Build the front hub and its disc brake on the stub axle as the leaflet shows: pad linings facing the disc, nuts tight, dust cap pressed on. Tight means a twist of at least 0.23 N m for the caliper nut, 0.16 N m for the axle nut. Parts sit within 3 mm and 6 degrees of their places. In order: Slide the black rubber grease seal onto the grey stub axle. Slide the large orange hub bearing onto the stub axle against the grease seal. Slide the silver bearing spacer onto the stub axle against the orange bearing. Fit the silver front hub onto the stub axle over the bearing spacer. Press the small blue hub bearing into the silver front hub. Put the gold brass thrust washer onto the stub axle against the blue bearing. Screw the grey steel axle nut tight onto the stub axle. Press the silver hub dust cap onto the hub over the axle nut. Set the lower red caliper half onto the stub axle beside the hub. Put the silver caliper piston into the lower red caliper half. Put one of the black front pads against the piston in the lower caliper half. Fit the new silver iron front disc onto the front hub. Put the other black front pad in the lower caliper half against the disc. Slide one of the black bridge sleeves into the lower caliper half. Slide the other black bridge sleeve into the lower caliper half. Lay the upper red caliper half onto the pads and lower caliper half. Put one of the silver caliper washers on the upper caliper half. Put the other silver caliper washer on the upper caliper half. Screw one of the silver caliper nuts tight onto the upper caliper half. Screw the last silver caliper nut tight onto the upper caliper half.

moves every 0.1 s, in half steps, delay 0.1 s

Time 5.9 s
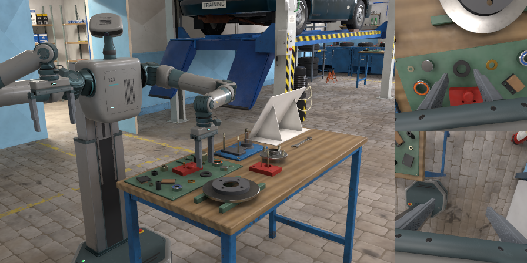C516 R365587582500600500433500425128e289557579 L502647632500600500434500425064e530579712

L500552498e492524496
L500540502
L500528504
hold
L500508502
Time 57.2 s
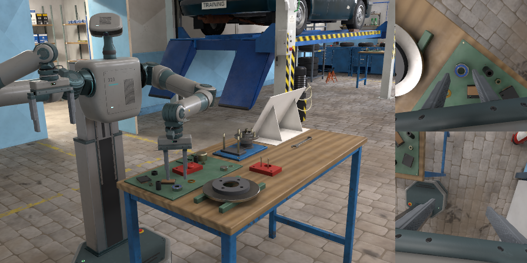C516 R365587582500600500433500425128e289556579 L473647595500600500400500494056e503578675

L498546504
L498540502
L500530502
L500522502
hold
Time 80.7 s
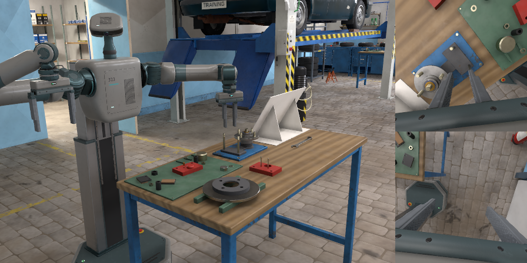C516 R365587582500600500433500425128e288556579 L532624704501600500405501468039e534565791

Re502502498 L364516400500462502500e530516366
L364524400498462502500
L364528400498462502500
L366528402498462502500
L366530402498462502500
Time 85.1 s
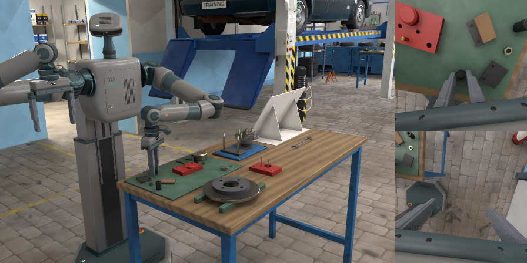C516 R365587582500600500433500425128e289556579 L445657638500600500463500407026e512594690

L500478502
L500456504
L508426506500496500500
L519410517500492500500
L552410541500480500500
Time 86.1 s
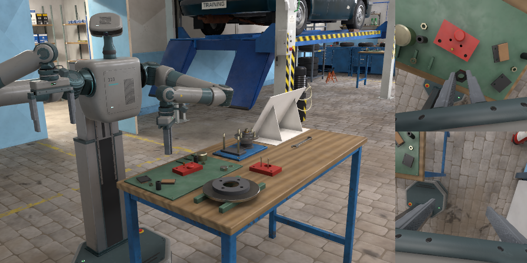C516 R365587582500600500434500425128e289556579 L464637652500600500486500401026e525583704

L636468606502454500500e562466666
L636468606502454500500
L636468608502452498500
L636468608500452498500
L636468608500452498500
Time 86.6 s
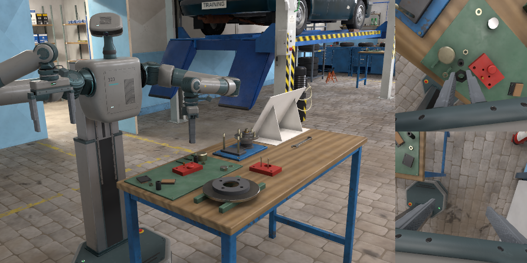C516 R365587582500600500433500425128e288556579 L493630674500600500522500402026e539576745

L634468608500454500500
L636468606502454500500
L634470606502454500500
L636474606502454498500
L636480608500454498500
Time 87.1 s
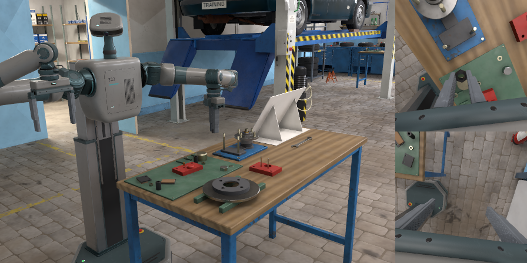C516 R365587582500600500433500425128e288556579 L517625693499600500548500412026e538571771

L636486608500452498500e466474622
Re506506496 L634492608500454498500e465476606
L628496602500456498500e469478586
Re508512494 L618502595500460498500
L603510582500464498500
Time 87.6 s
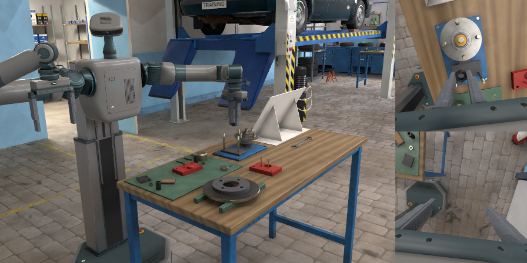C516 R365587582500600500433500425128e288556579 L543623713499600500573501432026e532567795

L586518569500470498500
L561526550502476498500
L538532532502482498500
L519524515500488498500
hold
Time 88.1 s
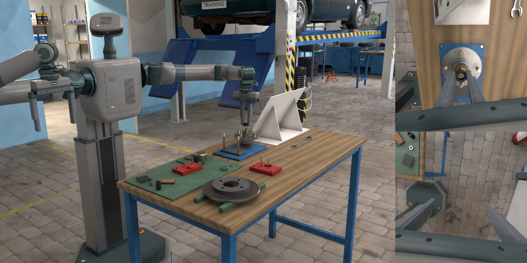C516 R365587582500600500433500425128e288556579 L558628724499600500584501446026e528566803

hold
hold
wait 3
L496498500
hold
L496498500
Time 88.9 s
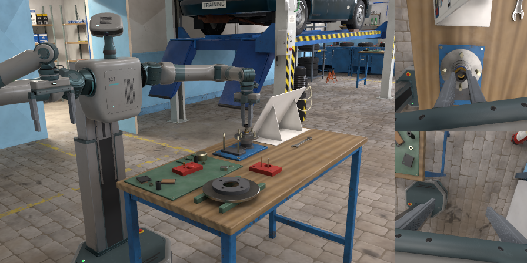C516 R365587582500600500433500425128e288556579 L558629725500600500585500448026e528566804

hold
hold
L498500500
L498504500
L498508500
L498512500
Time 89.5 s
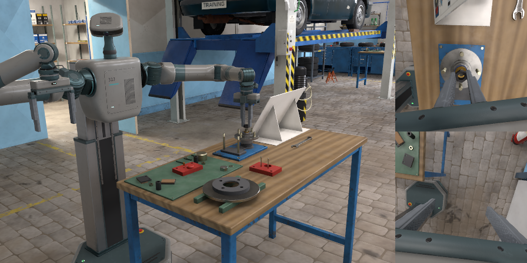C516 R365587582500600500433500425128e288556579 L558629724500600500585500448026e528566804

L498512502
L498514502
L498514502
L498514502
L498512500
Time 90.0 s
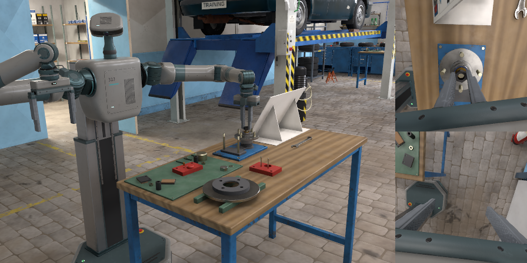C516 R365587582500600500433500425128e288556579 L558632724500600500585500448026e528567804

hold
hold
L496502500500508500500
L496502500500546500500
L496502500500590500500
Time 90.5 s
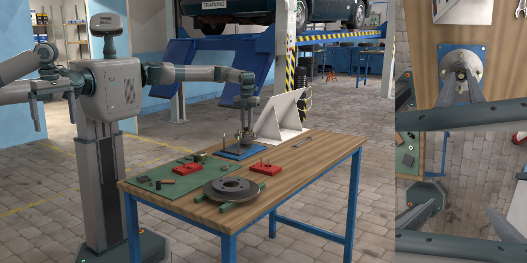C516 R365587582500600500434500425128e288556579 L558633724500600500583500444026e528568804

L496502500500626500500
L496502500500644500500
L496502500500650500500
L496500500500652500500e502496496
L496500500500654500500
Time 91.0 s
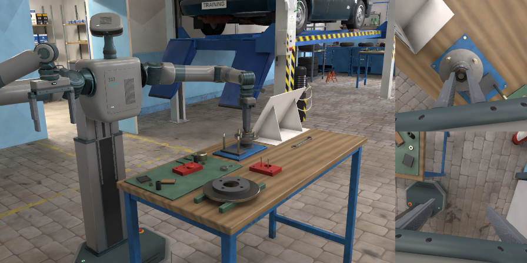C516 R365587582500600500433500425128e288556579 L558633724500600500516500401026e528568804

L496500500502654500500
L496500500502654500500
L496500500500652500500
L496500500500652500500
L496500500500654500500e502496496
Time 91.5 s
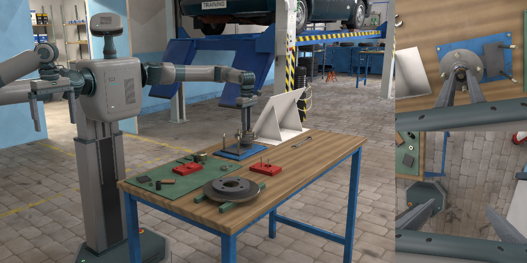C516 R365587582500600500434500425128e288556579 L558633724500600500423500436026e528568804

L496500500500654500500
L496500500500654498500
L496500500500652498500
L496500500500652498500
L496500500500652498500
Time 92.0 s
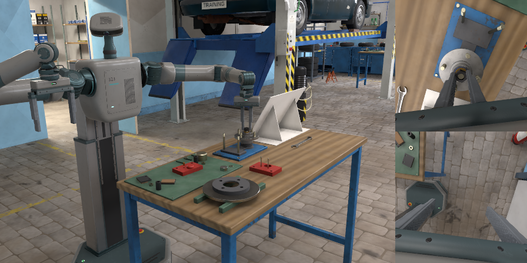C516 R365587582500600500433500425128e288556579 L558633724500600500405500533026e528567804

L496498500500654498500e502496496
L496498500500654498500
L496498500500654500500
L496498500500654500500
L496498500500654500500
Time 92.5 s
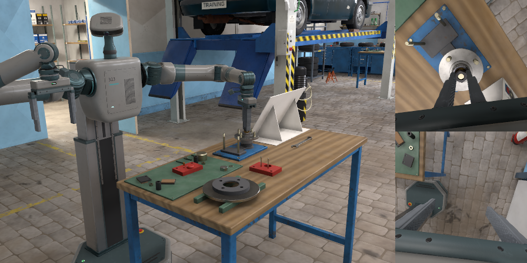C516 R365587582500600500433500425128e288556579 L558633724500600500479500598026e528567804

L496498500500652500500
L496498500500652500500e502492498
L496498500500650500500
L496498500500616500500
L496498500500572500500
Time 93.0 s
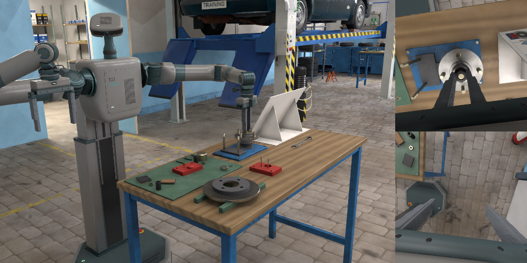C516 R365587582500600500433500425128e288556579 L558633724500600500573500569026e528566804

hold
hold
hold
hold
L496498500500498500515
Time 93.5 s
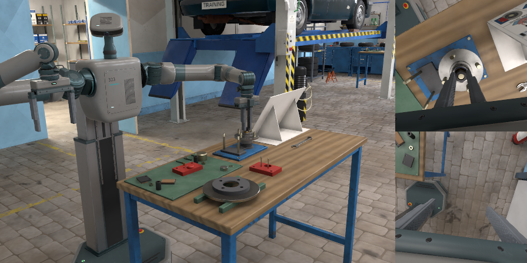C516 R365587582500600500433500425128e288556579 L558633724500600500586500552026e528566804

L496498500500488500512
L498498502500450500500
L500498502500406500500
L500498502500372500500
L498498502500356498500
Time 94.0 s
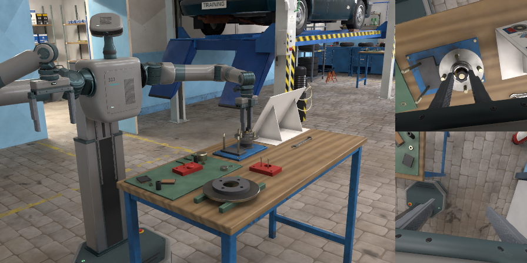C516 R365587582500600500433500425128e288556579 L558633724500600500567500574038e528566804

L498498502500350498500
L498498502500348498500
L500498502498346500500e500500500
L500498500498348500500
L500498500498348500500
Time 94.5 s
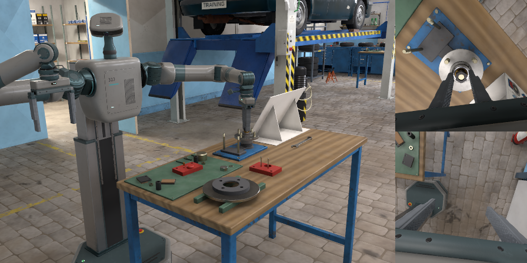C516 R365587582500600500433500425128e288556579 L558633724500600500472500596038e528567804

L498498502500348500500
L498498502500348500500e502498496
L498498502500346500500
L498498502500346500500
L498498502500346500500
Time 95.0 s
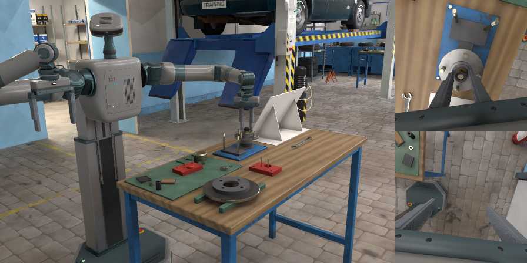C516 R365587582500600500433500425128e288556579 L558633724500600500401500514038e528567804

L498500502500348500500
L498500500500348500500
L498500500500348500500e502500496
L498498500498348500500
L500496502498348500500
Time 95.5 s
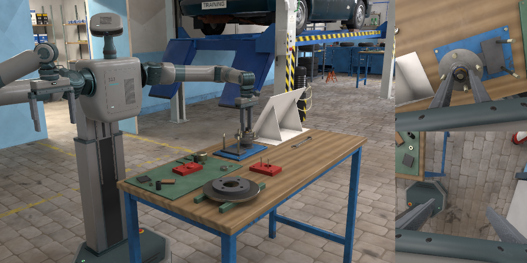C516 R365587582500600500433500425128e288556579 L558634724500600500430500429038e528568804

L498498502498348500500
L498498502500348500500
L498500502500348500500e502498496
L500498500500348500500
L500498502498346500500
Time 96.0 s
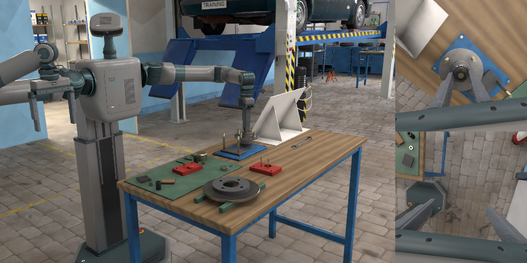C516 R365587582500600500433500425128e288556579 L558633724500600500535500406038e528568804

L498498502498352500500
L498498502500388500500
L498498502500434500500
hold
hold
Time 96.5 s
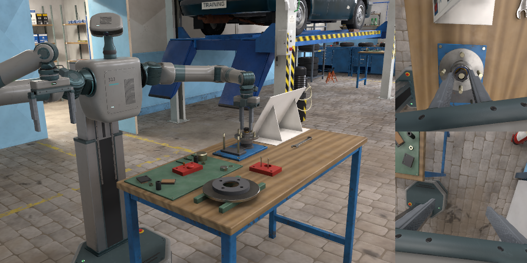C516 R365587582500600500433500425128e288556579 L558633724500600500587500450038e528568804

hold
hold
L498498502500504500479
L498498500500514500500
L500498500500550500500
L498498502500594500500
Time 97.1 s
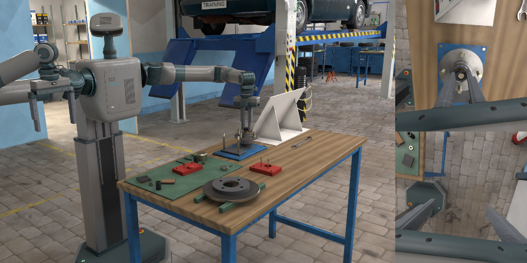C516 R365587582500600500433500425128e288556579 L558633724500600500587500450026e528568804

L498500502500628500500
L498500502500644500500e502496496
L498500502500650500500
L498500502500652500500
L498500500500652500500
